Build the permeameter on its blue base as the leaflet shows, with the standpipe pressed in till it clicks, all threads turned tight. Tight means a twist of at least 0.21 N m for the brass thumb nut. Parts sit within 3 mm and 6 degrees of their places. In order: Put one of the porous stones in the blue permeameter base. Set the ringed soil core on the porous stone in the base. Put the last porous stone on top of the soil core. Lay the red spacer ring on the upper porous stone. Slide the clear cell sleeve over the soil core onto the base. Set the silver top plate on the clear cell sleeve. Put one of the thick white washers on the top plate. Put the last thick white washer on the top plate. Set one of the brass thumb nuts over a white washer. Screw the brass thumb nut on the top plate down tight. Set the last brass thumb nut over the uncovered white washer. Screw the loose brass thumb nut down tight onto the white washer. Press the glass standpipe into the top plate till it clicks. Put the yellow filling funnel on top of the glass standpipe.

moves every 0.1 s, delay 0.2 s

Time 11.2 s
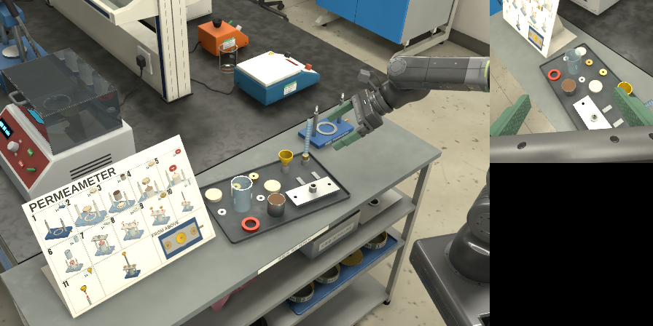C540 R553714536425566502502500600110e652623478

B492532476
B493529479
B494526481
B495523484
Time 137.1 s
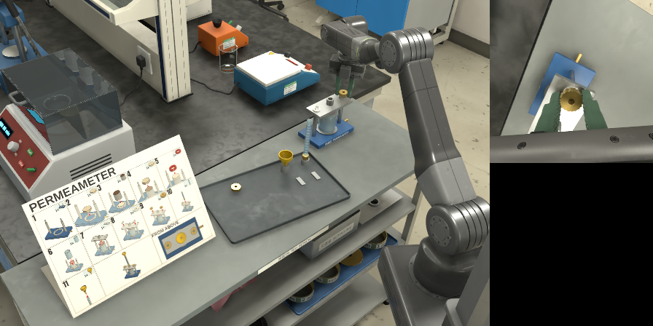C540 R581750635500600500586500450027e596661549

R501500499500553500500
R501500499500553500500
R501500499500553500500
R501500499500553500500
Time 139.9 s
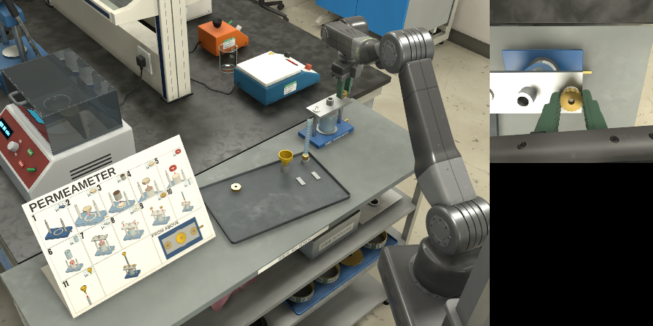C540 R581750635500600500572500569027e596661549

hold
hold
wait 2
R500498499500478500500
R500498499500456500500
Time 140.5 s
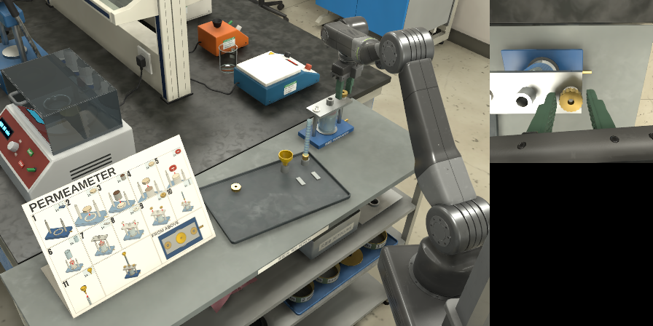C540 R581751635500600500572500569039e596661549

R501499499500448500500
R501499499500447500500
R501499499500447500500
R500499499500447500500
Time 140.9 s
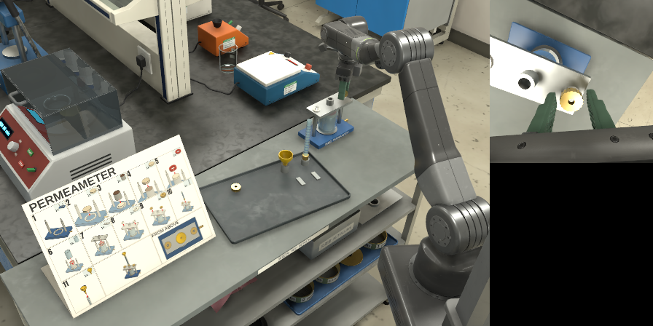C540 R581750635500600500520500598039e596661549

R500499499500447501500
R501499499500447501500
R501499499500447500500
R501499499500447500500
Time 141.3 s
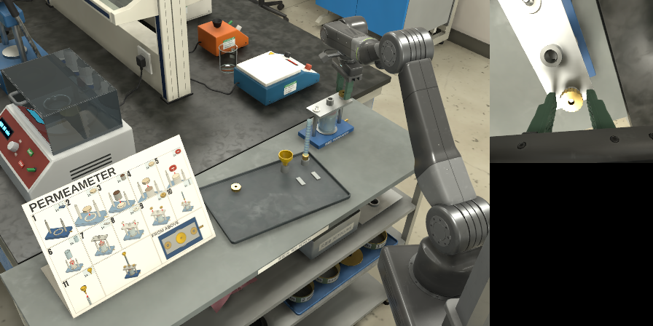C540 R581750635500600500445500583039e596661549

R500499499500447500500
R501499499500448500500
R501499499500448500500
R501499499500447500500
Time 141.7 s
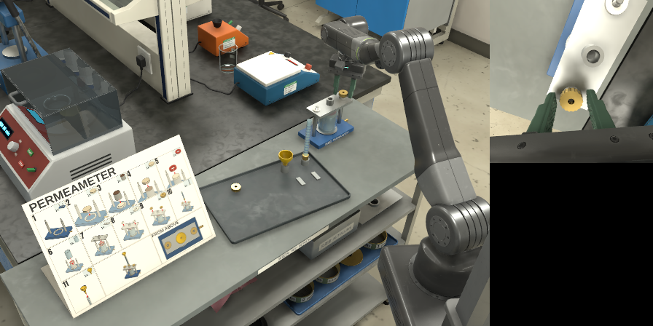C540 R581750635500600500402500520039e596661549

R501499499500447500500
R500500498500447500500
R500500499500447501500
R501499499500447501500
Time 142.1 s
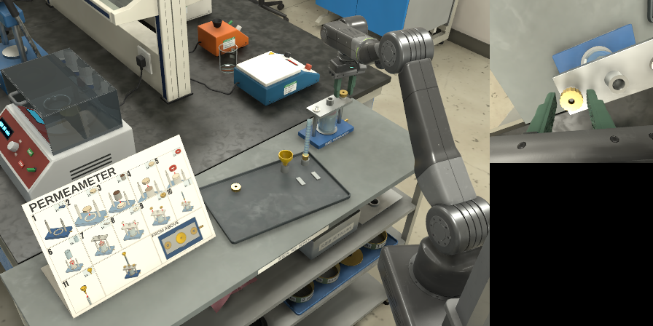C540 R581750635500600500417500445039e596661549

R501499499501447500500
R501499499501447500500
R500499499500447500500
R501499499500448500500
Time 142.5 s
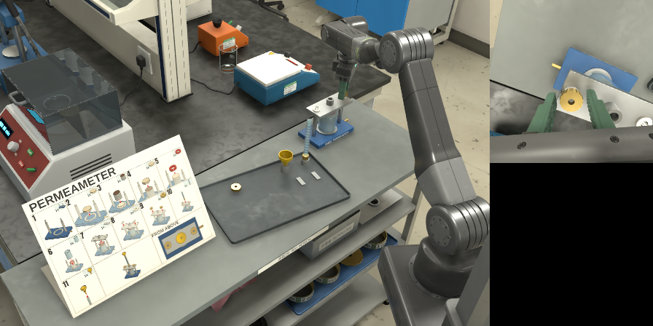C540 R581750635500600500481500402039e596661548

R501499499500448500500
R501499499500447500500
R501499499500447500500
R500499499500447501500
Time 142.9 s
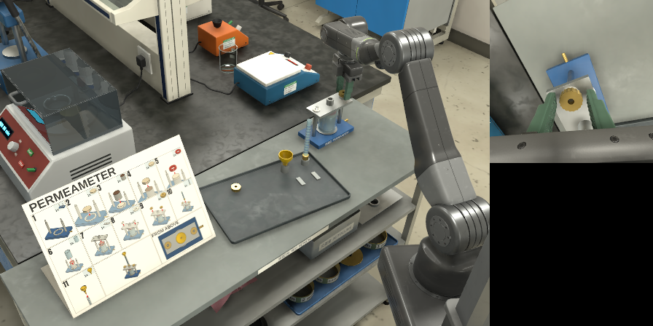C540 R581750635500600500555500417039e596661549

R500499499500447501500
R501499499500451500500
R501499499501469500500
hold
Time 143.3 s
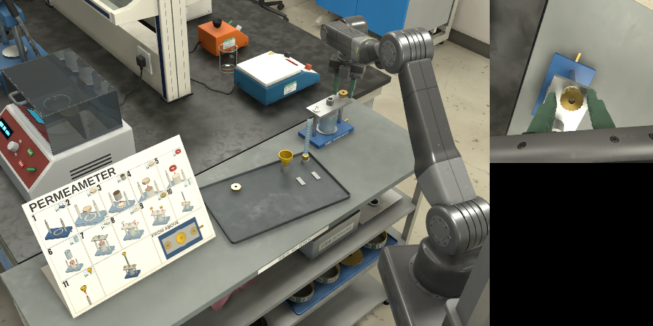C540 R581750635500600499598500480039e596661549

R501499499500498500500
R501499499500500500461
hold
hold
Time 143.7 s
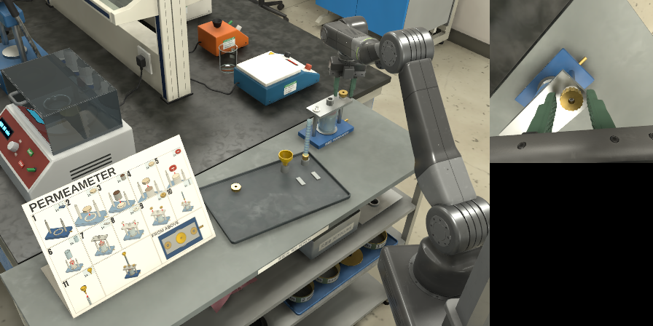C540 R581750635500600500600500498039e596661549

hold
hold
hold
R500499499500503500500
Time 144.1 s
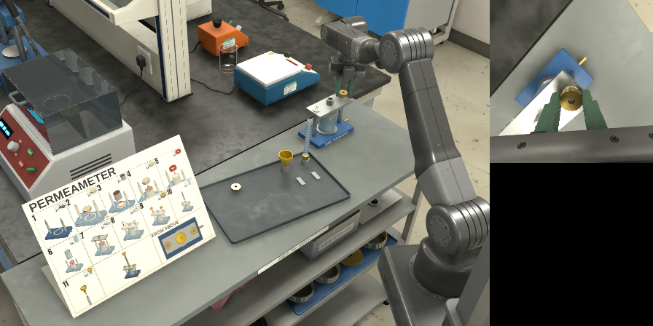C540 R581750635500600500600500498027e596661548

R500499499500521500500
R501499499500541500500
R501499499500550500500
R501499499500551500500
R501499499500552500500
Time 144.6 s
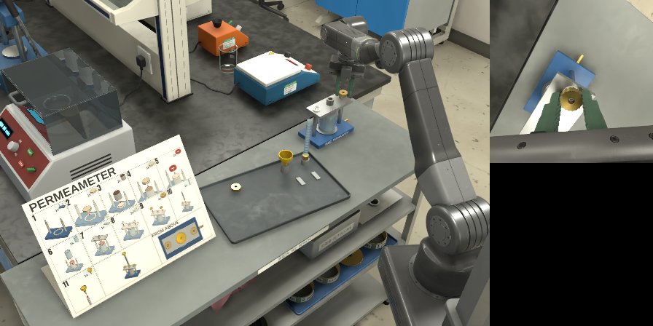C540 R581750635500600500591500459027e596661548

R501499499500552500500
R501499499500552500500
R501499499500552500500
R501499499500551500500
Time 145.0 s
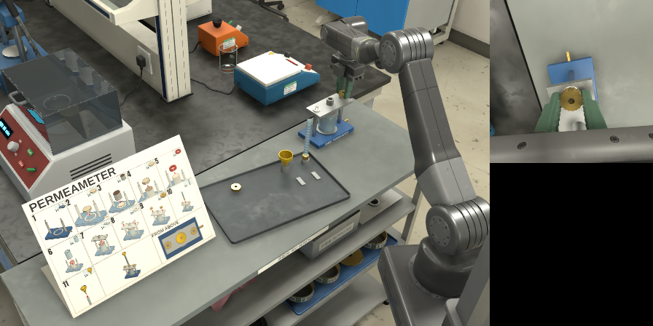C540 R581750635500600500537500407027e596661548

R501499499500551500500
R501499499500552500500
R501499498500552500500
R501499498500552500500
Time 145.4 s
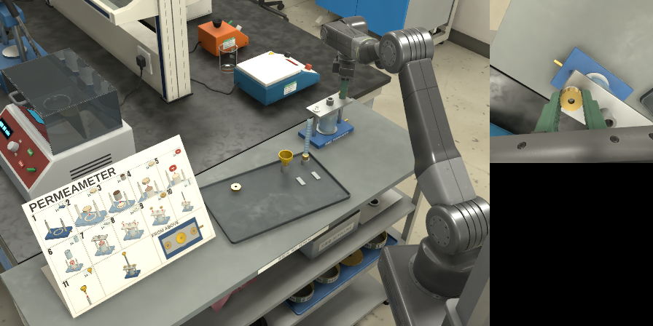C540 R581750635500600500463500407027e596661548

R501499498500552500500
R501499498500551500500
R501499498499551500500
R501499498499552500500
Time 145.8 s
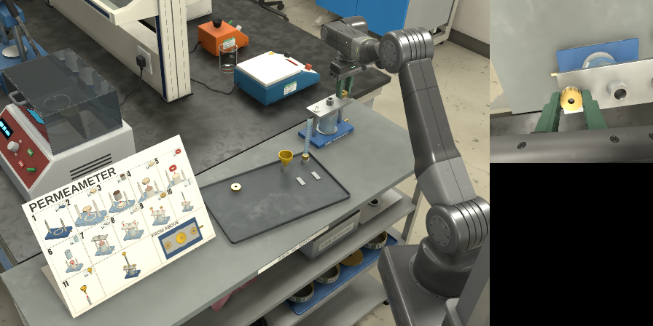C540 R581750635500600500409500459027e596661548

R501499498500552500500
R501499498500552500500
R500499498500552500500
R500499498500552500500
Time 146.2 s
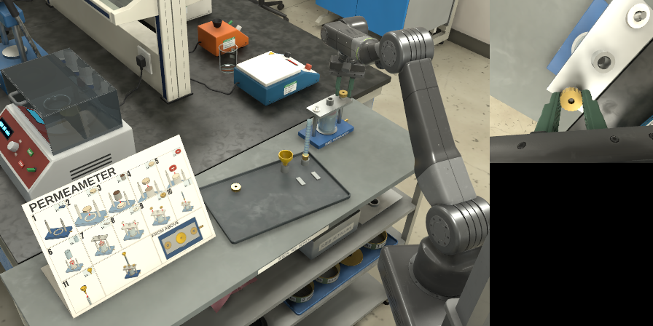C540 R581751635500600500406500534027e596661548

R500499498500551500500
R500499498500551500500
R500499498500551500500
R500499498500545500500
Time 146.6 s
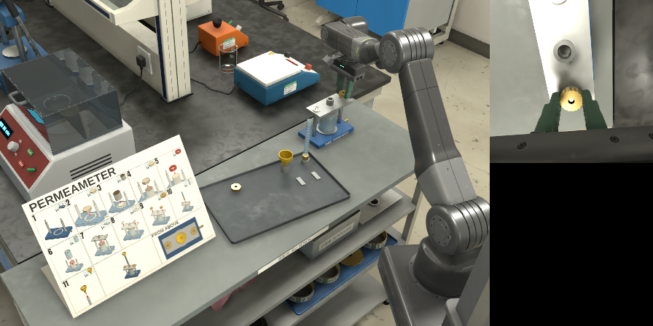C540 R581751635500600500456500590027e596661548

R500499499500538500500
R500499499500533500500
R500499499500530500500
R501499499500528501500
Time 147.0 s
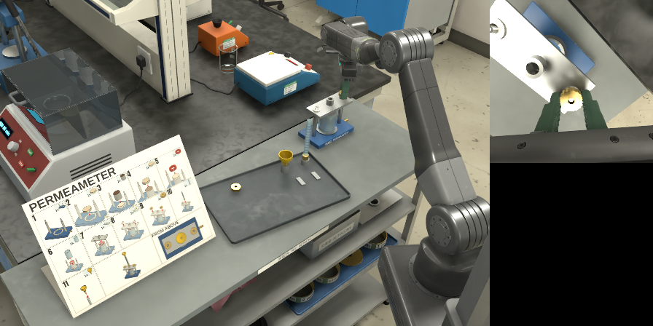C540 R581751635500600500515500599027e596661549

R501499498500525501500
R501499498500515500500
R500499499500506500500
hold
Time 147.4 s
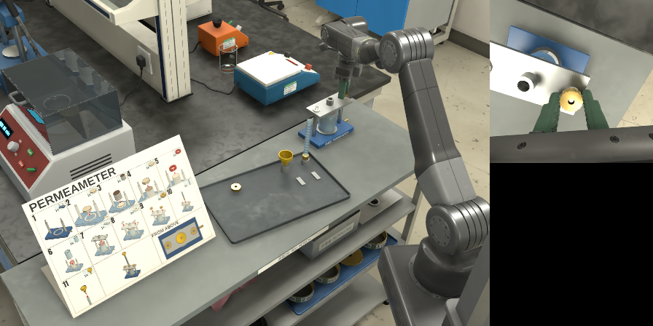C540 R581751635500600500549500587029e596661548

R500499499
hold
hold
R500499499500500500513
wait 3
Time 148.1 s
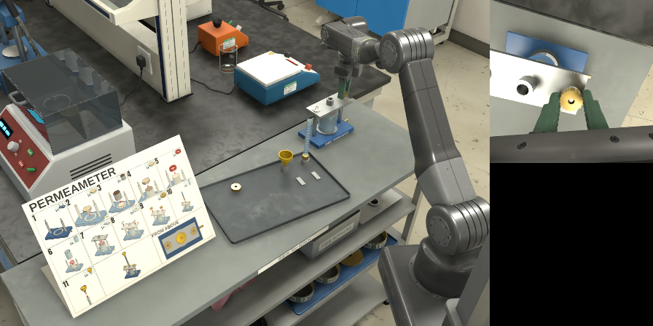C540 R581751635500600500551500586029e596661549

hold
hold
R501495499
R501487499
R501481499
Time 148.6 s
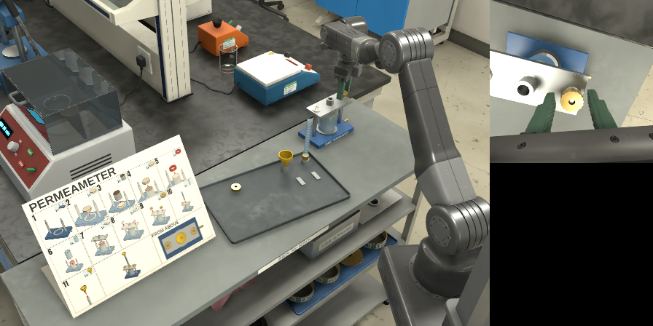C540 R581750635500600500551500586042e596661548

R501481499
R501486499500490500500
R501493499500470500500
R501498499500456500500
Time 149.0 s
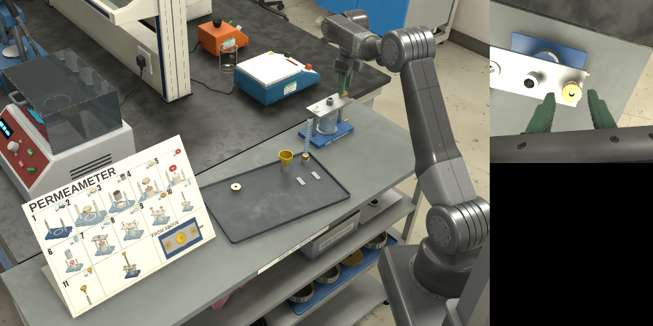C540 R581743635500600500550500587042e597659547

R501499499500452500500
R501499499500452500500
R500499499500451500500
R500499499500451500500
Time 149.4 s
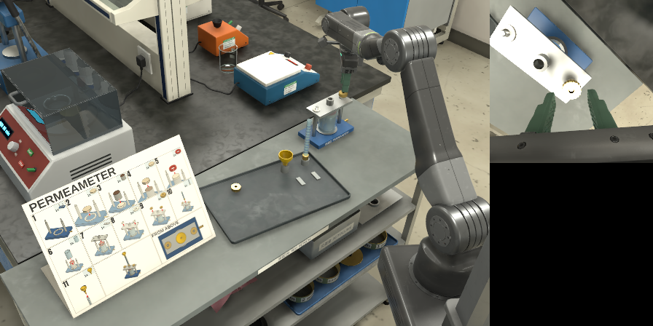C540 R581743635500600500489500599042e597659547

R501499499500451500500
R501499499500451500500
R501499499500452500500
R501500499500452500500
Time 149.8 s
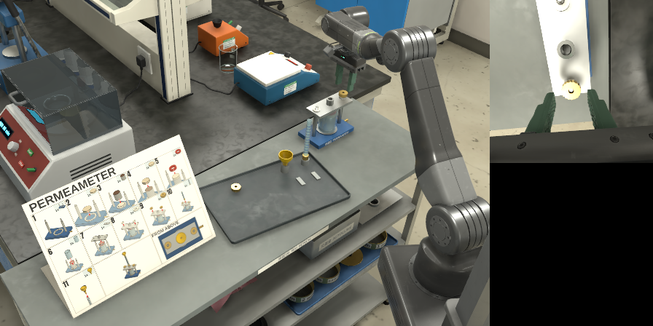C540 R581742635500600500426500567042e597659547

R501500499500451500500
R497498495500460500508
R490495488500475500500
R480492480500484500500
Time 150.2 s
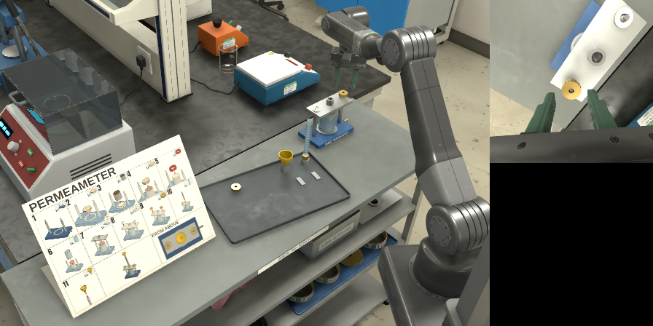C540 R581743635500600500400500503042e597659546

R472490473500484501500
R467491468500482500500
R466493466500481500500
R466497466500481500500
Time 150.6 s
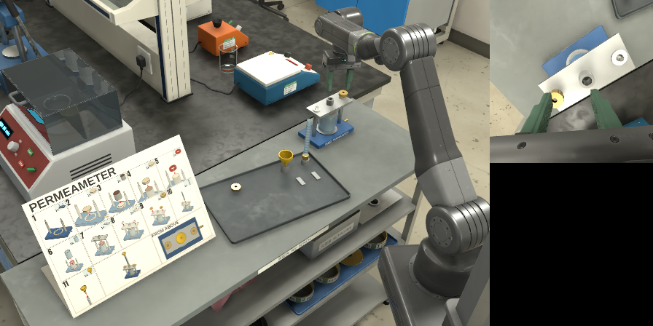C540 R571740626500600500403500475050e593653538

R467500467500481500500
R467503467500481500500
R467507467499480501500
R468511467499480501500
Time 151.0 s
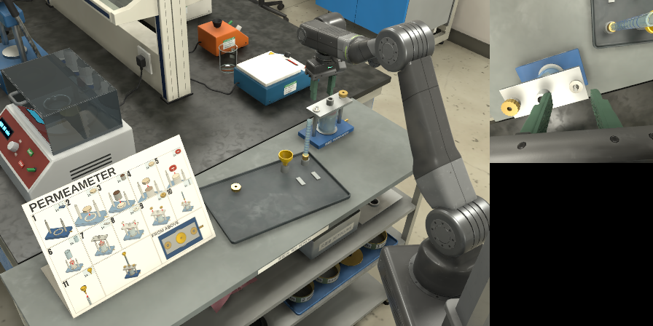C540 R556739612500600500414501448050e588648529

R468514468500481500500
R467516468500481500500
R467516468500481500500
R468517468500481500500
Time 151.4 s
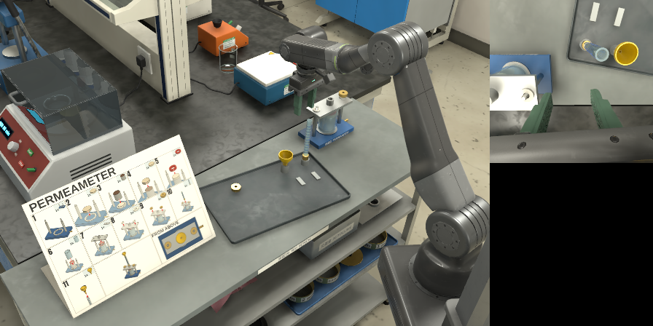C540 R542744598500600500433500426050e581647523

R468517467500480501500
R468517467500480501500
R468517468500481500500
R468517468500481500500
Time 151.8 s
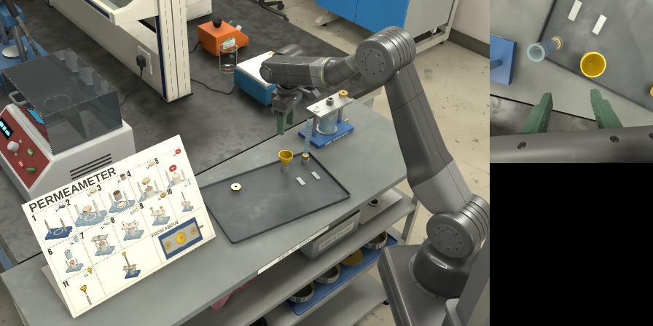C540 R527752584500600500458500409050e574649518

R467517468500481501500
R468517468500481501500
R468517468500480500500
R468516468500481500500
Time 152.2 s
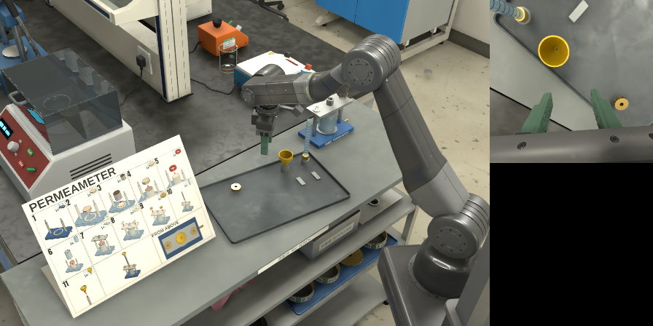C540 R513760571500600500485500401050e565652513

R469515469500482501500
R474513474500484501500
R480511479500487500500
R487507486500492500500
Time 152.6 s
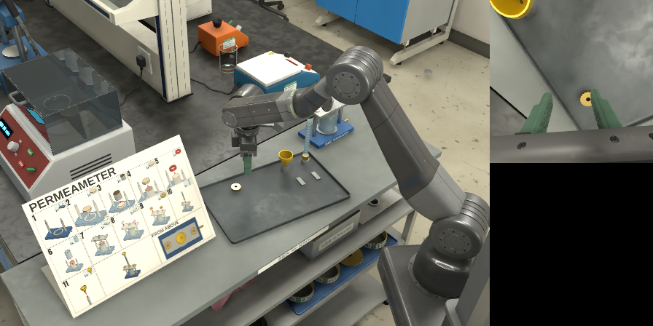C540 R499767558500600500513500401050e556656508

hold
R500499499
hold
hold
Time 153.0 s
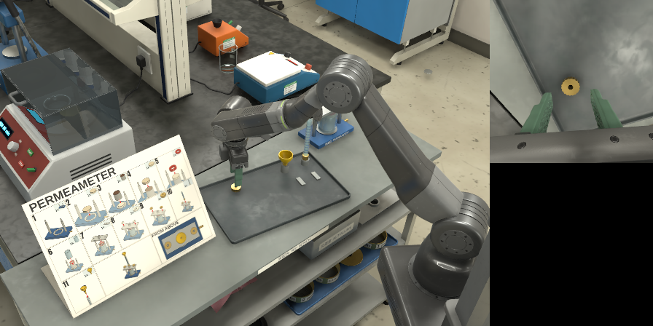C540 R494770553500600500523500403050e554658506

R501506500
R501514500
R501520500
R501521500
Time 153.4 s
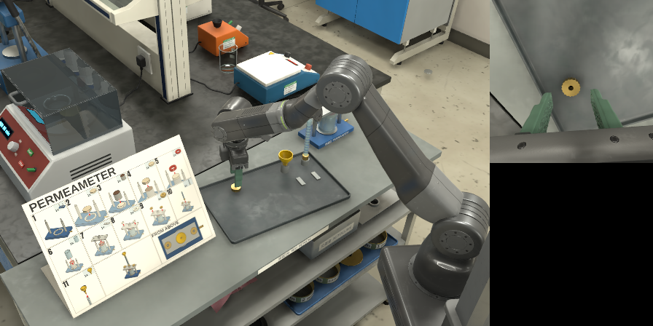C540 R494773553500600500523500403050e553659507

R501518500
R501512500
R501506500
hold
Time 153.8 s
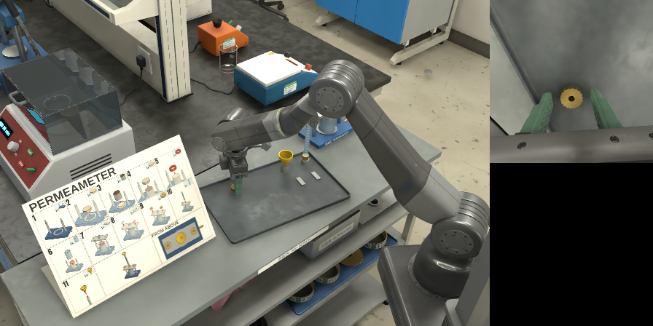C540 R494781553500600500523500403050e550663508

hold
hold
R501499499499500500460
R501499499499500500460
R501499499500500500460
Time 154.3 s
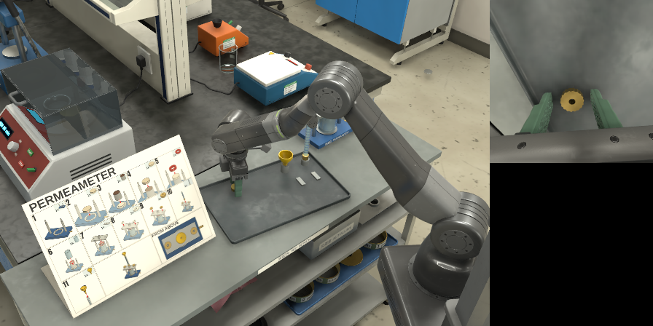C540 R494781553500600500523500403050e550664509

hold
R501499499500499501460
R501499500500500501490
R502494500500500500490
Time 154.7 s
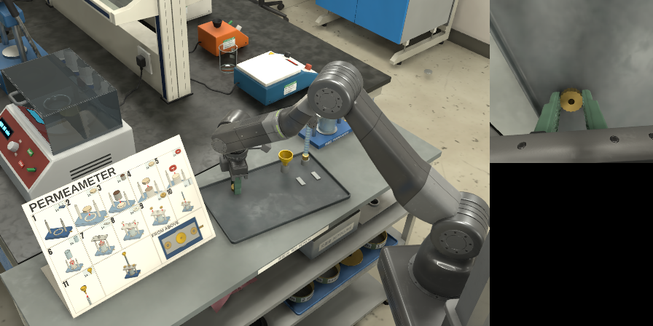C540 R494781553500600500523500403027e550664509

R502484501500499500490
R507475506500496500500
R516471514500490500500
R524472522500485500500
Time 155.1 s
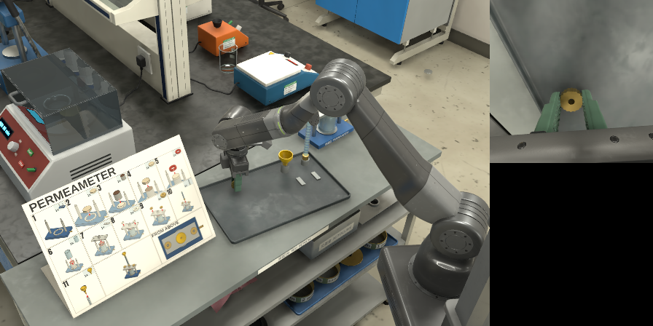C540 R495776555500600499525500403027e552660508

R528474526500483500500
R529476527501482500500
R529476527501482500500
R529476526500482500500
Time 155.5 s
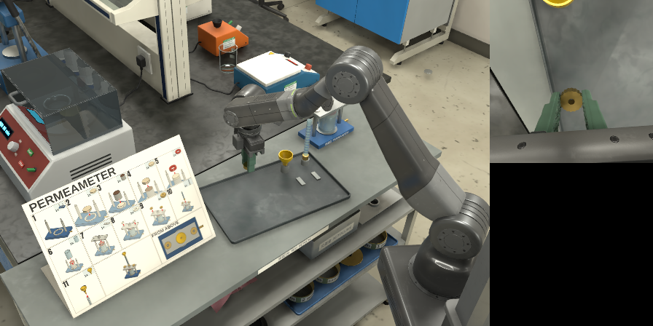C540 R506765565499600500548500412027e561654512

R528476527500482500500
R529477527500482500500
R529477527501482500500
R529477526501481500500
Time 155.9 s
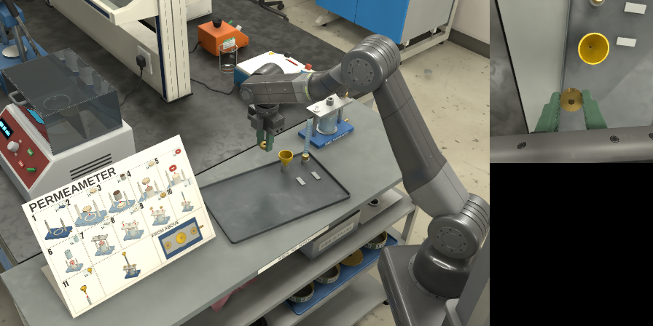C540 R518755577499600499570500428027e570650516

R529476526500481499500
R529478527500482500500
R529481527500482500500
R529484527501482500500
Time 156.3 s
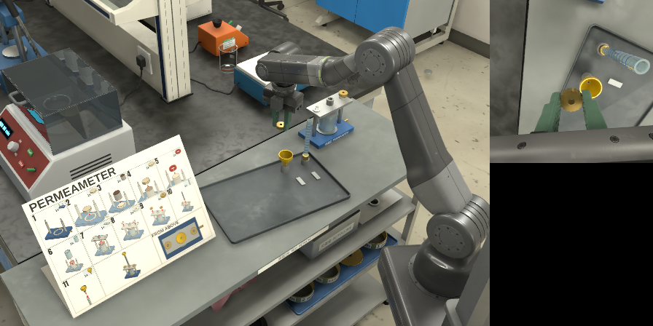C540 R530746589500600500587500450027e577647520

R530488527501482500500
R530492528500482500500
R531496528500482500500
R530501528500482500500
